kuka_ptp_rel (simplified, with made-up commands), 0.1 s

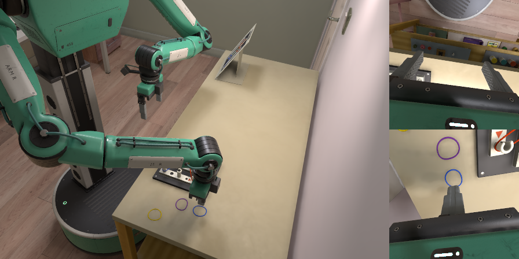R joints 59 14 -80 64 61 -79 33, 656 -56 861, 1 0 -100, -31 95 -1, 0. L joints 22 35 -69 135 34 -106 98, 275 109 920, 0 -1 -100, -30 95 -1, 110. Torso joints 792. Base. Camera 941 -489 1632, -44 58 -68, 77 64 5

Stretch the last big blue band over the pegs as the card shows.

R: PTP_REL {A1 -0.74, A2 -0.51, A3 -0.14, A4 -1.42, A5 -0.42, A6 1.06, A7 -0.60}
